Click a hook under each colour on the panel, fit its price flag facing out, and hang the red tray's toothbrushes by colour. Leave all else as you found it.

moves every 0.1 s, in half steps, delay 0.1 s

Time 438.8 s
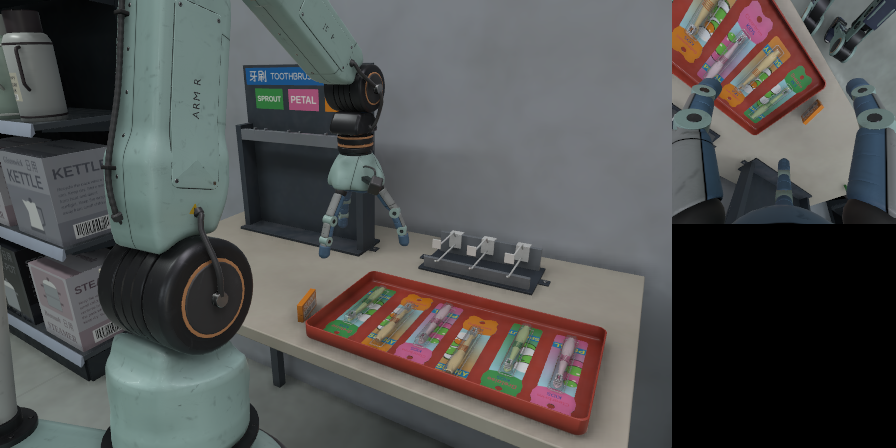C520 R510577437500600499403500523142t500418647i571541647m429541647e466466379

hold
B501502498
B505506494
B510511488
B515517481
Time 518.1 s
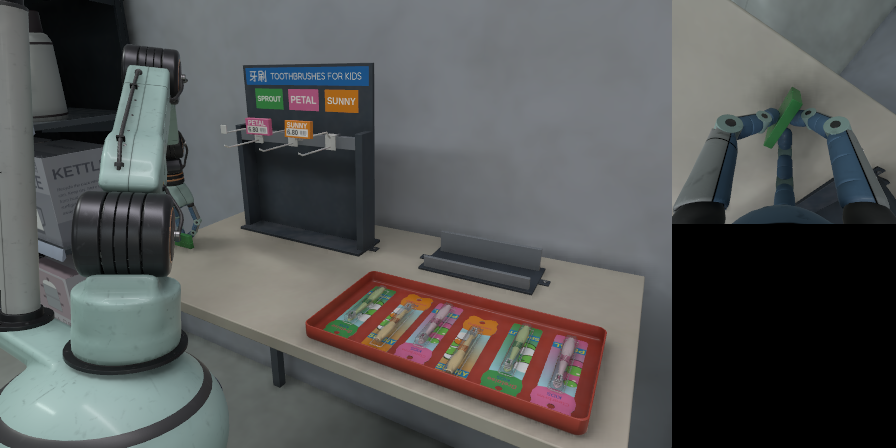C520 R394617546501600499556500583015t500486646i510509645m485510644e417507477

hold
Ri496490496
hold
hold
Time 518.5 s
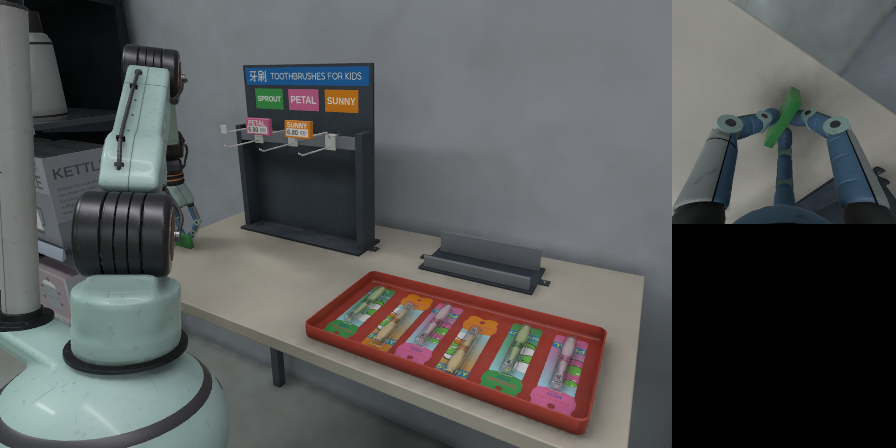C520 R394617546501600499556500583015t500486646i510508645m485510645e417507477

R500492500
R500482500501498499500i497490496m499497499
R503466497501488499500
R505452494500478500500
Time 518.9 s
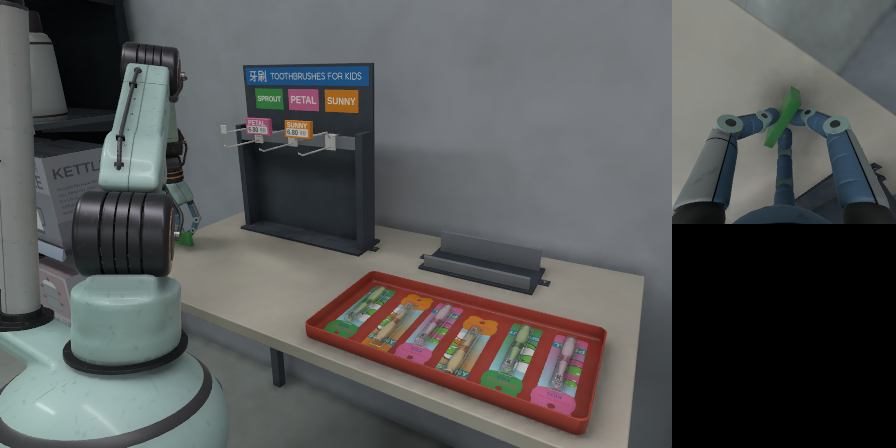C520 R394614546502600500555499584015t500485646i511508645m485510644e417506476

R511438491499462501500
R514430488499446501500m498496500
R518426484499434499500
R519426482499430499500
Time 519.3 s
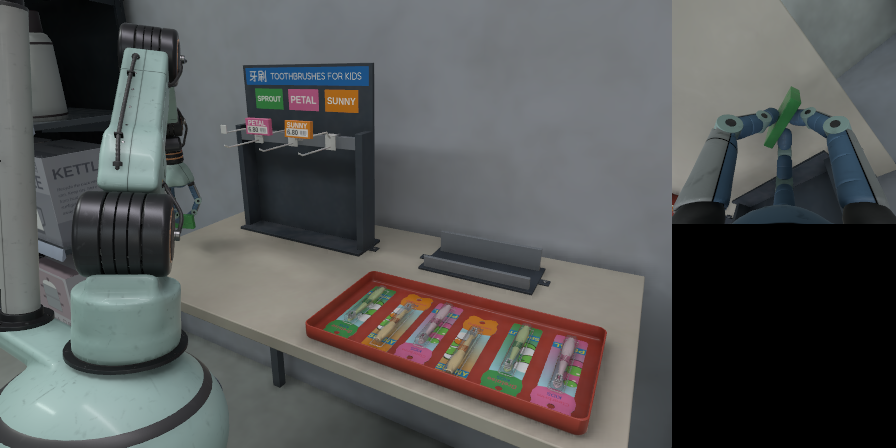C520 R396600544501600500524500597015t500485646i511508645m484510644e420499471

R519426485497428500500
R521426484497428500500
R521426484499426499500
R521426484500426500500t501510495m497496500
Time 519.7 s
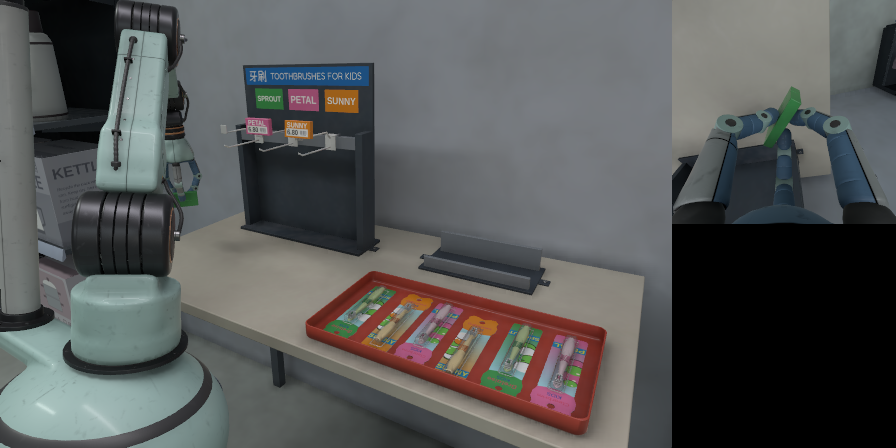C520 R401584541501600500470500595015t500485646i511508645m484510644e423490464

R521424484500426500500
R521426484499426499500
R521428487499428499500
R522430488499428499500
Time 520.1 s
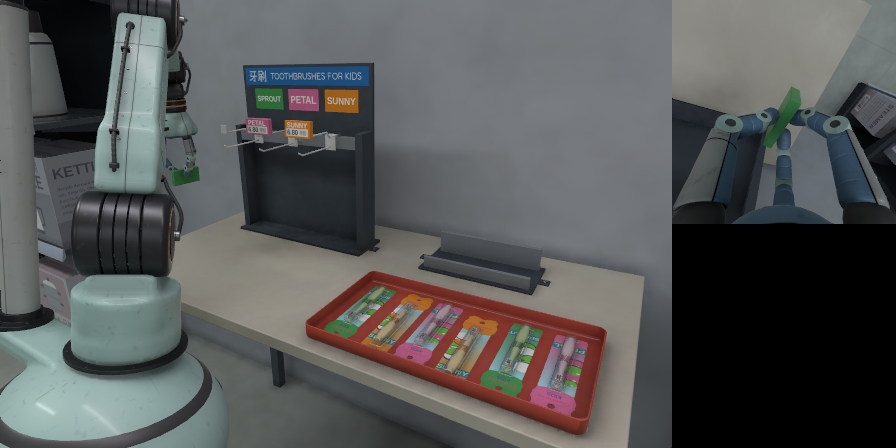C520 R406565537501600500420501560016t500485646i511508645m483509644e427483455

R525428488499426499500
R525432491497426500500
R525436493499426501500
R528436496500426500500
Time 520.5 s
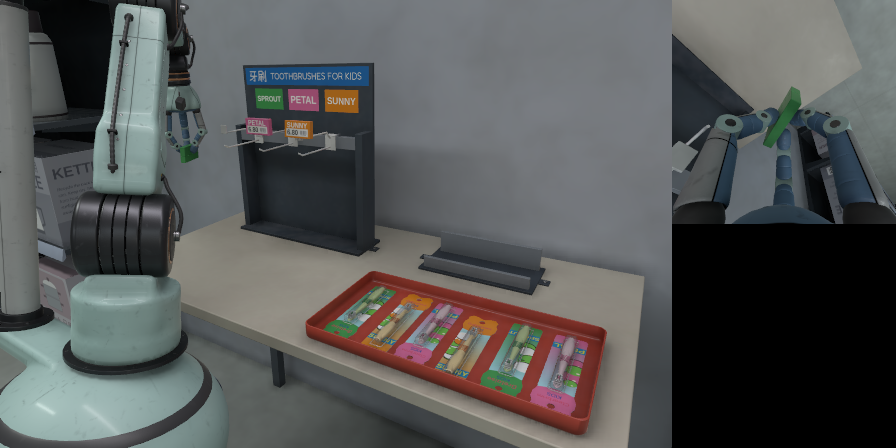C520 R411550535500600500400500509016t500485646i511508645m483509644e429479450

R534440499500426500500
R535444503499426499500
R539448509499426499500
R541454511500428500500
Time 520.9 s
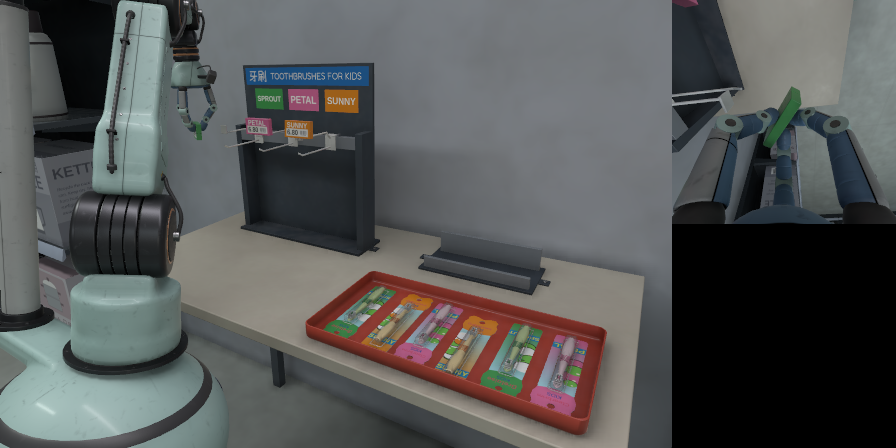C520 R418539535500600499408500461016t500485646i511508645m483509644e431479449

R542462514500432500500
R537470516500440500500
R529480513500454500500
R519488509500472500500
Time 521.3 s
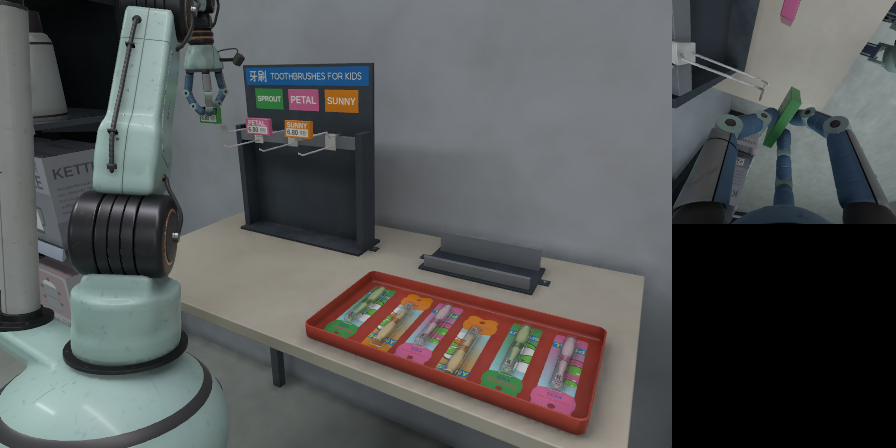C520 R426531538500600499437499423016t500485646i511508645m483509644e433481452

R509494505501486499500
hold
hold
hold
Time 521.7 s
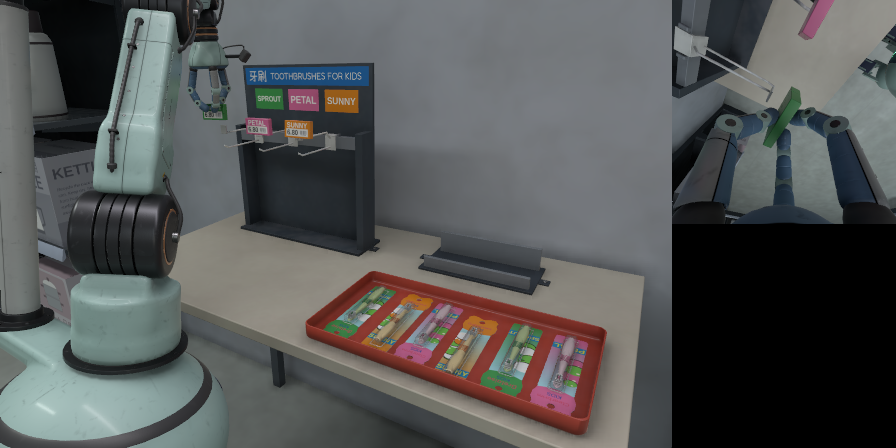C520 R428530539500600500444500417016t500485646i511508645m483509644e433482454

R504504504503502500500
R509508511507504498500
R513512515508506497500
R516516518510506498500
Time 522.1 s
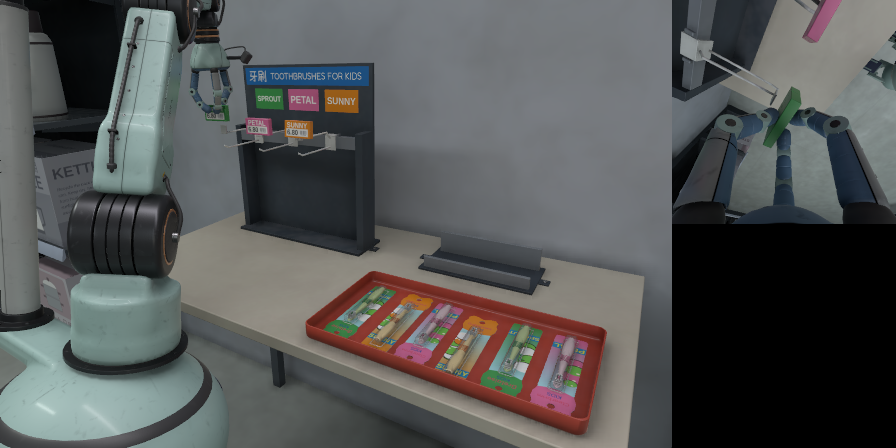C520 R429531541501600503443503418016t500485646i511508645m483509644e434481453

R510518512507504498500
R504516504
R501518501
R500520500
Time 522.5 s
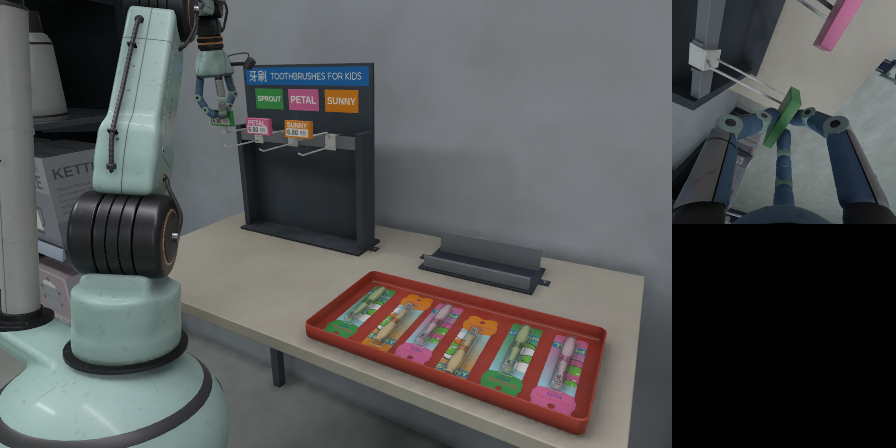C520 R431535543502600507441507420016t500485646i511508645m483509644e435481452

R500518500
R500512500
hold
hold
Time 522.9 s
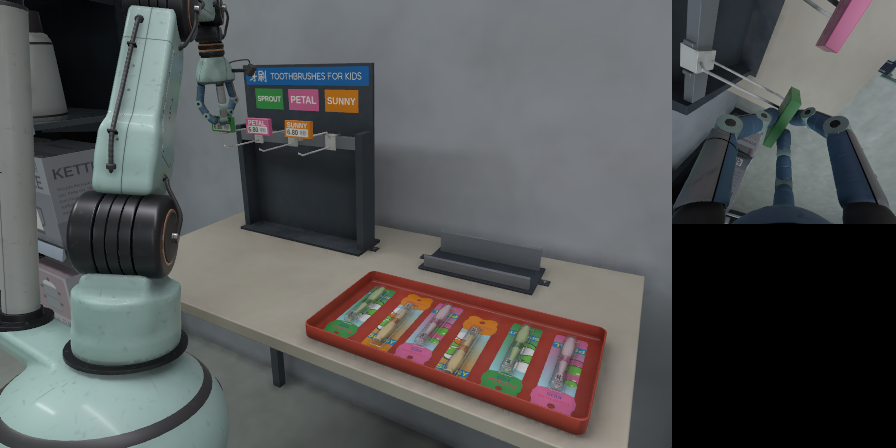C520 R431538543502600507441507420016t500485646i511508645m483509644e435481452

R500502500t500508496i497495498m498498500
R500504500t500503499i499498499m499499500
Rt500499500i501500500m499501500
Rt500497500i503501500m497502500
R500500500t500495499i505502500m495502500
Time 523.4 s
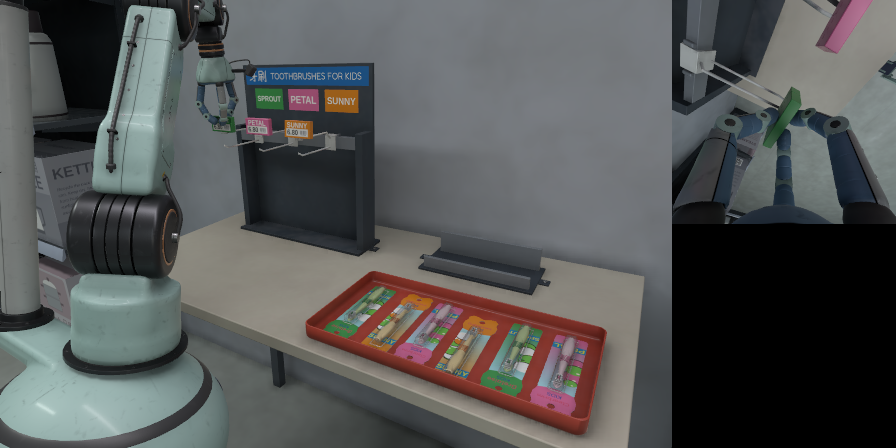C520 R431538543502600507441507420017t500484646i510508645m483510644e435481452

R500494500t500480499i520510501m484509501
R499480499t500473500i525513502m479512502
R500468494500502500500t500479501m484509502
R508460480501512501500i512506501m493505501
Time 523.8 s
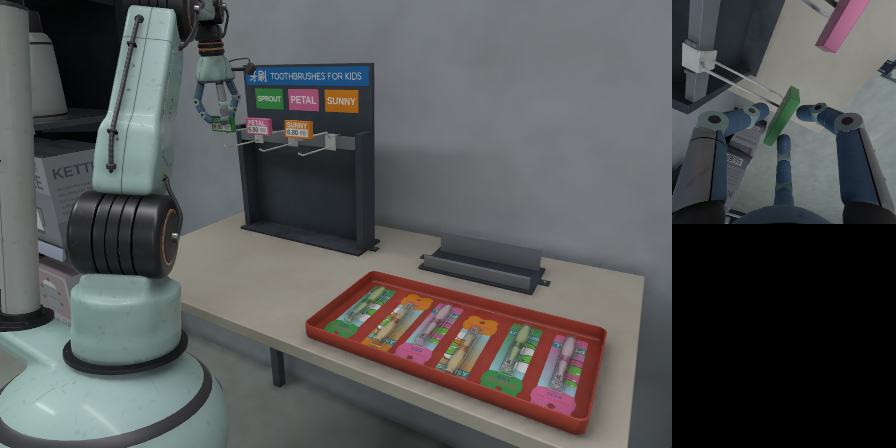C520 R431537543502600507441507420049t500466646i525516646m470517645e435481452

R516458463500522503500t500498500
R526466440499538504500
R537478422499554504500
R546492412499564504500
